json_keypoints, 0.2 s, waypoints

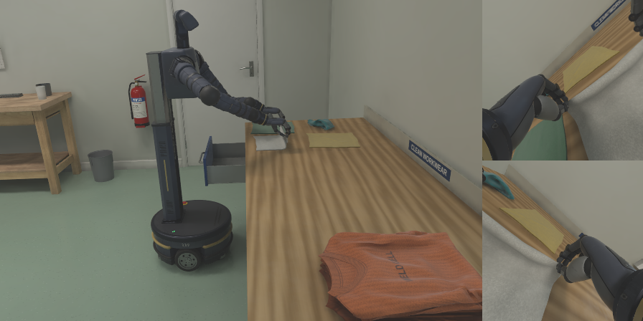R 608 -252 877, 44 3 -90, 89 12 44, 0, tips 17 43 122, 21 58 125, 4 57 125, -13 53 122, -28 54 109. L 593 -25 877, 44 2 -90, -90 10 -43, 0, tips 17 -45 122, 20 -60 126, 4 -56 124, -13 -53 121, -28 -56 109. Base. Camera 479 -2319 1490, -5 94 -34, 100 4 -4
{"right": {"points": [555.1, -255.6, 985.0, 598.7, -253.4, 872.8, 616.5, -251.0, 881.5], "thumb": [16.6, 42.8, 121.7], "index": [21.0, 57.6, 125.2], "middle": [4.3, 56.7, 124.6], "ring": [-12.7, 52.7, 121.6], "little": [-27.7, 54.5, 109.4]}, "left": {"points": [540.5, -26.7, 985.2, 583.8, -23.8, 872.8, 601.7, -25.7, 881.5], "thumb": [17.0, -44.6, 121.9], "index": [20.3, -59.6, 125.6], "middle": [4.0, -56.0, 123.9], "ring": [-12.5, -53.0, 121.3], "little": [-27.9, -55.6, 109.3]}, "base": [0.0, 0.0, 0.000]}

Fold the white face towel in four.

{"right": {"points": [533.6, -256.3, 991.4, 587.1, -253.8, 883.6, 604.0, -251.4, 893.9], "thumb": [16.7, 51.9, 118.0], "index": [20.4, 49.6, 122.1], "middle": [4.5, 53.1, 122.8], "ring": [-12.7, 52.6, 121.6], "little": [-27.6, 54.9, 109.4]}, "left": {"points": [519.1, -28.3, 991.1, 572.4, -25.1, 883.2, 589.5, -27.0, 893.5], "thumb": [16.4, -52.9, 118.7], "index": [20.5, -50.5, 122.1], "middle": [4.1, -53.1, 122.9], "ring": [-12.6, -53.4, 121.3], "little": [-28.0, -55.1, 109.3]}, "base": [0.0, 0.0, -0.001]}
